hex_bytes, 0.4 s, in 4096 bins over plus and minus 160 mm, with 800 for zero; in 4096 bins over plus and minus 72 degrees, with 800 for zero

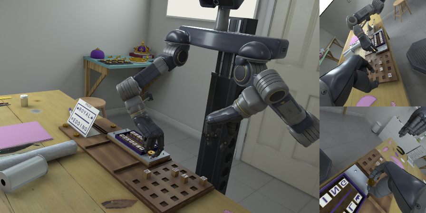R 17 465 873, 0 100 0, 83 1 -55, 19, tips 15 31 124, 24 65 125, 6 64 125, -10 42 56, -22 42 51. L 208 345 737, 0 100 0, 87 0 -50, 13, tips 15 -27 124, 15 -67 126, 7 -44 74, -10 -40 66, -21 -39 59. Base. Camera 530, 3 32 95, 99 -10 0

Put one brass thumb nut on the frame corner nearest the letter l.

8077FC8077FD7FF7FCF418008008008008008008008008008008008008008008008037FC7FD800800800DC4800800800800800800800800800800800800800800800800800800
